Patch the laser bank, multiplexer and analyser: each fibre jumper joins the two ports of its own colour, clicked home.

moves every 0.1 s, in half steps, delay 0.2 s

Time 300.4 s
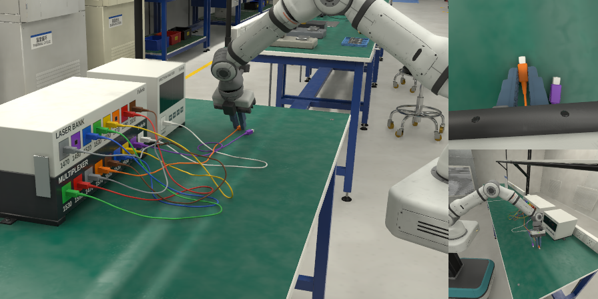C519 R516627683521587545590500457012e567525613

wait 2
R500484498500498500500
R498466494500492500500
R493442482500484500500
R484424465500476500500
R473416440500468500500
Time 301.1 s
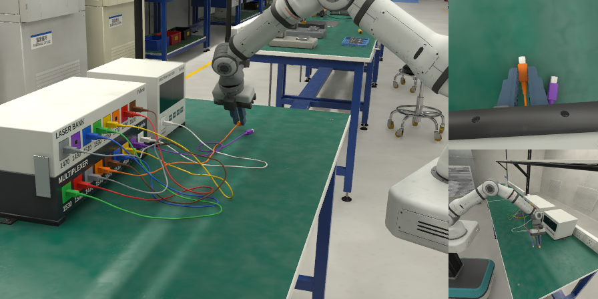C519 R515620681518587546593500463012e570520610

R464418420500460500500
R457426408500456498500
R455434401500456500500
R453444397500456500500
R452450395498454500500
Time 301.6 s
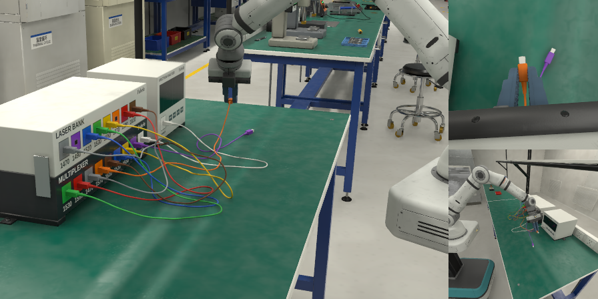C519 R506600660500586550600500499012e577503594

R450456393498454500500
R450462393500454500500
R450466391500454500500
R448470389498454500500
R448474387498452500500
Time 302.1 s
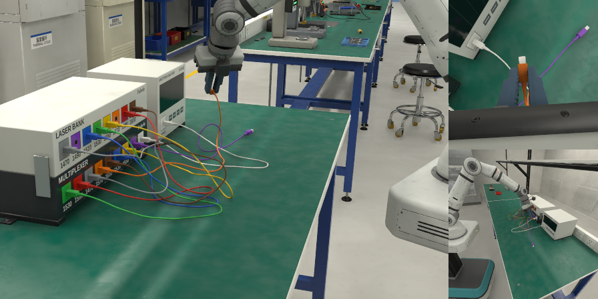C519 R492588630480586546591500541012e583494580

R448478387498452502500
R446482389500454502500
R442488389500452500500
R438496391498452500500
R436504394498454500500
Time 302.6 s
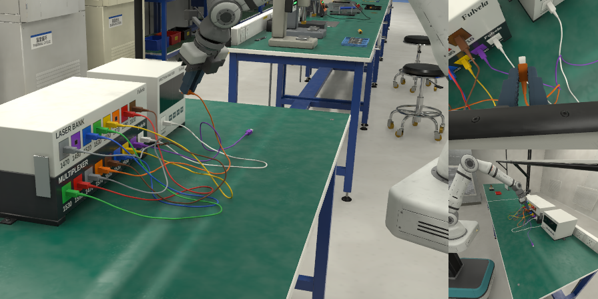C519 R478583600462587532564500577012e584493570

R429514404500456500500
R422526418500460500500
R429536446498472500500
R439538473498482502500
R458532492
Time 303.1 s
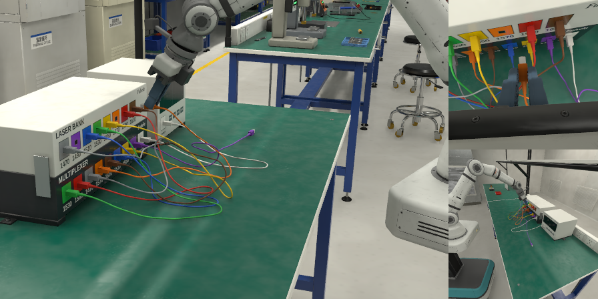C519 R459588576454587516532500595012e572501565

R476522501
R490510503500500500500
hold
hold
R500498500
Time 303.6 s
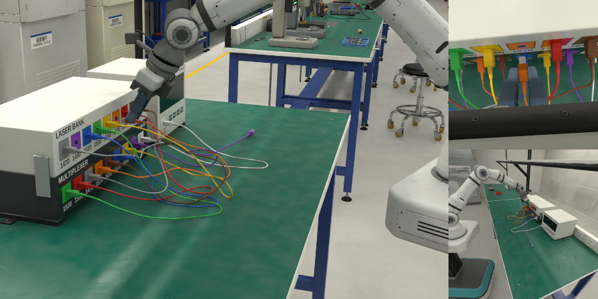C519 R453593575453587513528501596012e566506565

hold
R496500502500498500500
R490500503
R488500505
R490500505
R490498503
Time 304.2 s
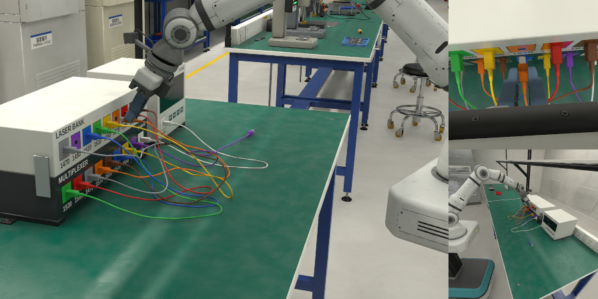C519 R451593576453587513528501596012e565508566

R490498503
R490500503
R488500505
R486500505502500502500
R482500507
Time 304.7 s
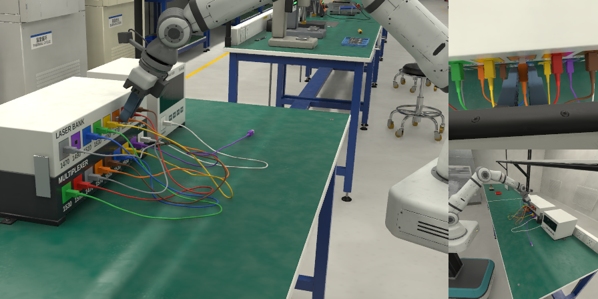C519 R449593576453587513527501596012e563510566

R479502509
R477502509
R482502507
R484502507
R490500505
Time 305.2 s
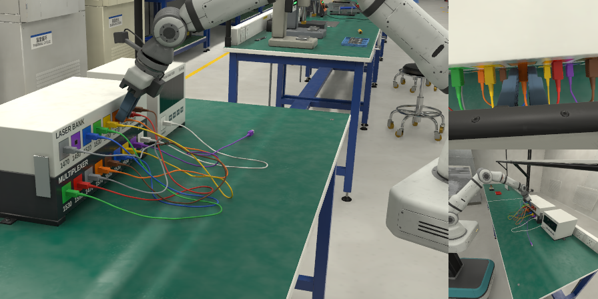C519 R447593577454588513527500596012e561512566

R496500504
R500498502
R502498500
hold
hold
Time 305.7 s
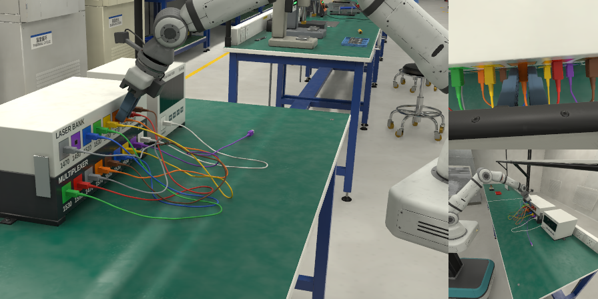C519 R447593577452587513527500596012e562510566

R502498502500500500517
hold
hold
hold
R500500498
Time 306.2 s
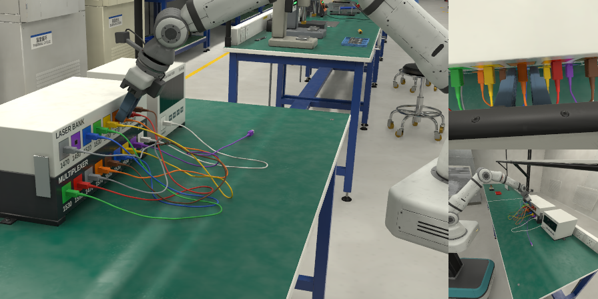C519 R447593577452587513528500596026e563510566

hold
hold
hold
R510490503500504500500
R522480507500512500500
R545474522500530500500
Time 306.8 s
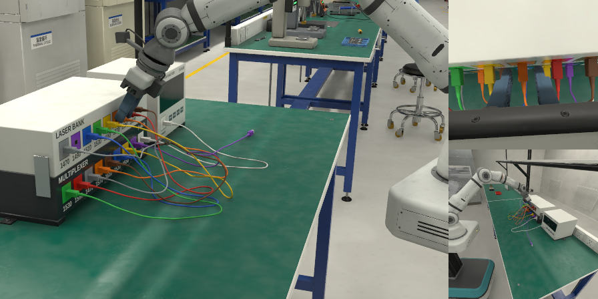C519 R448592577452587514529500596029e563510566

R568480540500546500500
R585488555500558500500
R595498567500566500500
R598506573500568498500
R598512575500568498500
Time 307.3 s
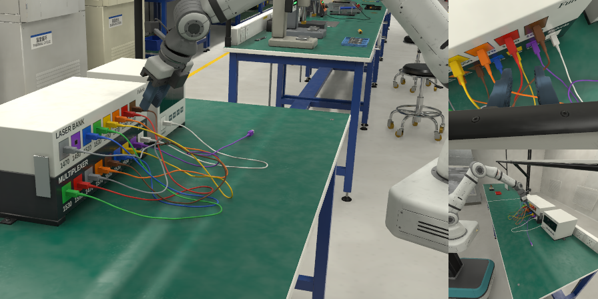C519 R466588589462587533567501575029e573500566

R596516575500568498500
R594518577500568500500
R594520577500568500500
R594522577500568498500
R594524575500568498500
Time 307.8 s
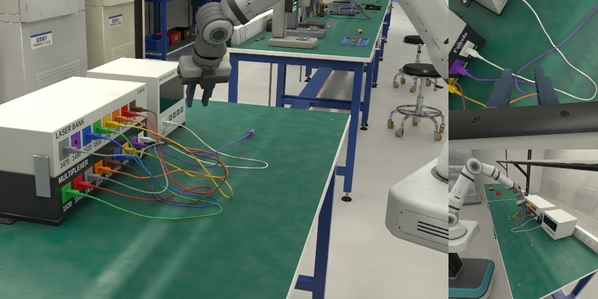C519 R492592610489587549598501521029e579496571

R592524575500566498500
R590524575500564498500
R586524573500562500500
R573522562500554500500
R559516549500542498500
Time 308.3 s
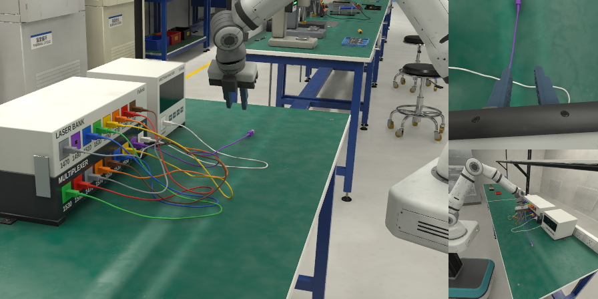C519 R517599630519587546592500461029e580497581

R540510532500530498500
R525506521500518500500
hold
R504502502500502500500
R500500500
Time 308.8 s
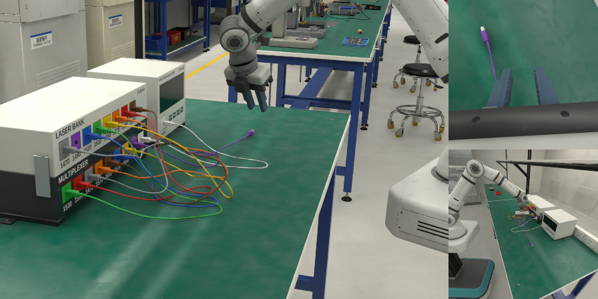C519 R526601639530587539580500439029e580498587

hold
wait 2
B501500505
B505500518
B509500538
R498500498 B513501558
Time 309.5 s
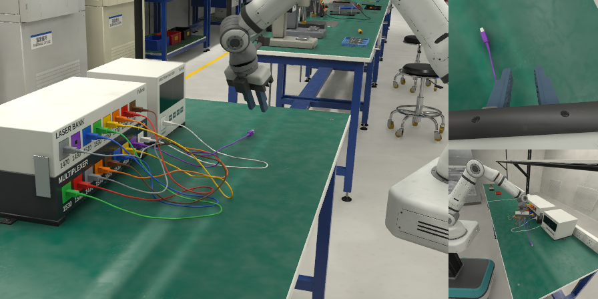C519 R526601639530587540580500439029e579498587

R498500496 B515502573
B516503579
R500500498 B516505574
B512506559
B507507537
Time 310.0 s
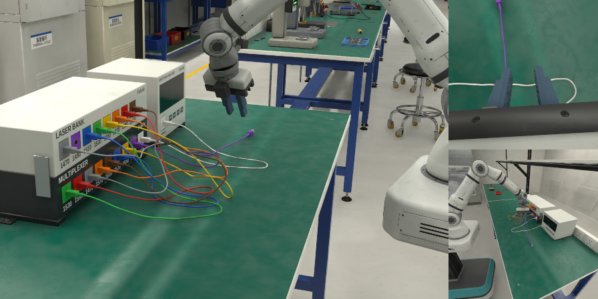C519 R508601620523587544589500454029e569498578

R502500502
R502500506
hold
hold
hold
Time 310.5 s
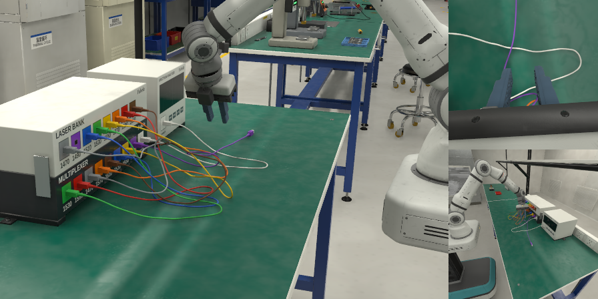C519 R501601611519587546593500462029e566498575

R505500512502500498500 B500500500
R513502527506500498500
R521508551510500497500
R532510570514500495500
R539514588516500493500
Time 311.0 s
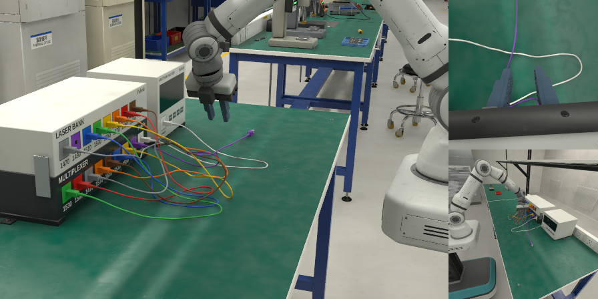C519 R502602615520585549593500462029e566498577

R543518598519500491500
R547520603521500491500
R545522603518500493500
R543528600516500493500
R541532594516500495500
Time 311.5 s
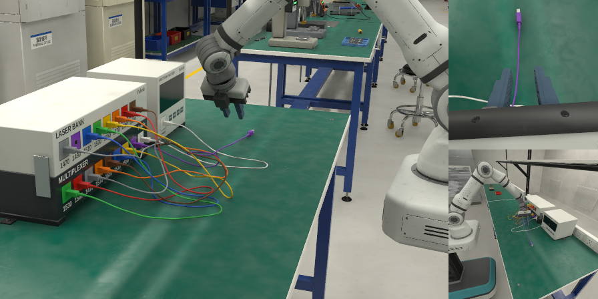C519 R513607641525575562593500462029e565502587

R534536576512500495500
R525534557508498496500
R516528537506498498500
R509520521
R504510508
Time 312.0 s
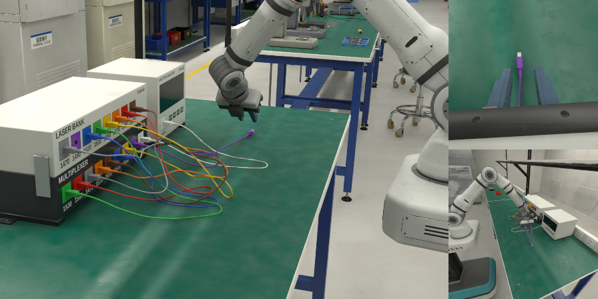C519 R522615662528566569593500463029e562508597

hold
hold
hold
R501500510
R507500524500502500500
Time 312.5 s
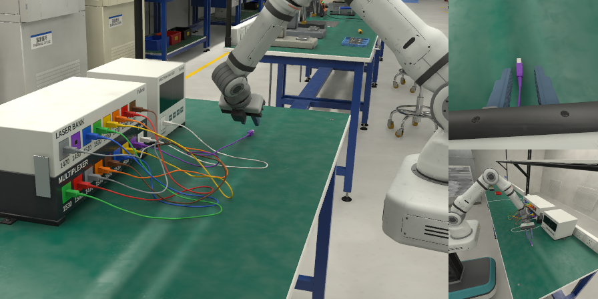C519 R523617663528566570593500463029e561508598

R510504537
R512510543
R512522541
R508530532
R500534508500502500500
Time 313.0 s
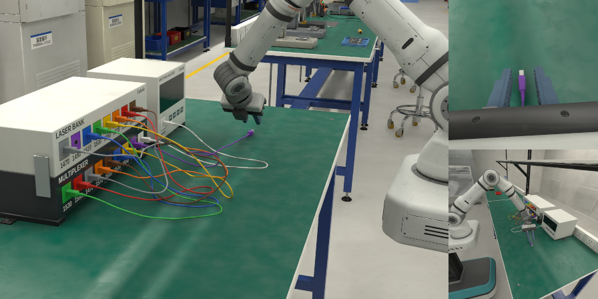C519 R525619672529566570592500462029e562511603

R493530486
R488518471
R488506467
R489500473
R493498482
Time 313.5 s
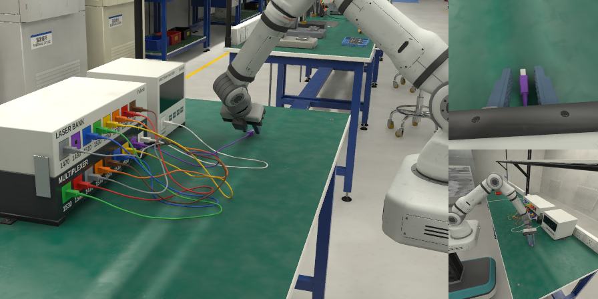C519 R524626670530566569592500461029e558515603

hold
hold
R500500500498500500472
hold
hold
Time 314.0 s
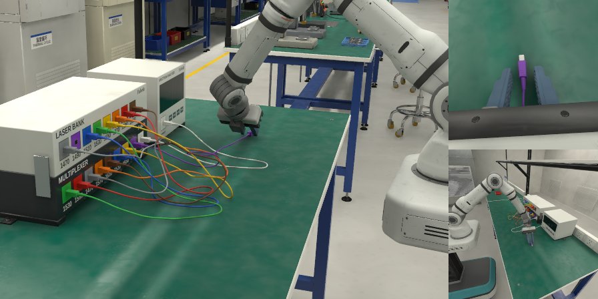C519 R522626667530566569592500461029e557515602

hold
hold
hold
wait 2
R498484498500496498500
R496466494498494496500
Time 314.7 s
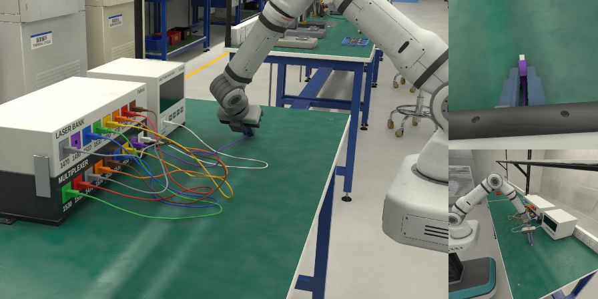C519 R522626667530566569592499461010e557515602

R489444475493488490500
R480428457489480483500
R470420432489472475500
R461424414488468469500
R453434401490468467500
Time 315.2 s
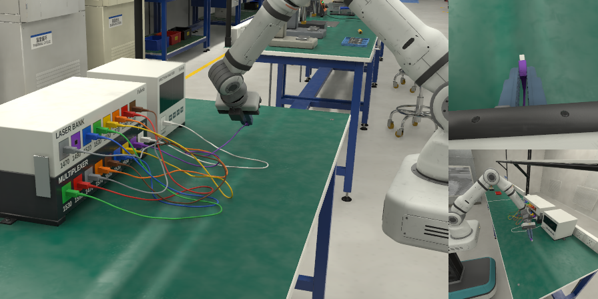C519 R519613660527567569596488473010e563505594

R451444397492466468500
R450452393496466466500
R450456391498466466500
R448462391500464466500
R448464391502464466500
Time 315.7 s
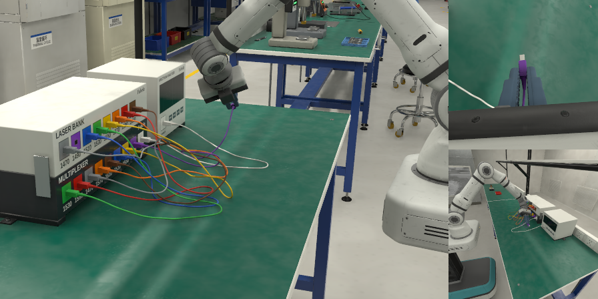C519 R506597632526564572591458505010e562501577

R448470389506464466500
R448474389510464466500
R448476387512462469500
R446476387514462469500
R446478387518462469500
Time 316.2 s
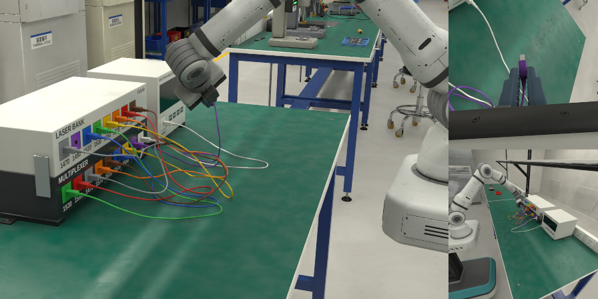C519 R492588602518553583566431529010e558505559

R446484387522462471500
R446486387523460473500
R444488387523458475500
R442492387525458477500
R440496387529458480500
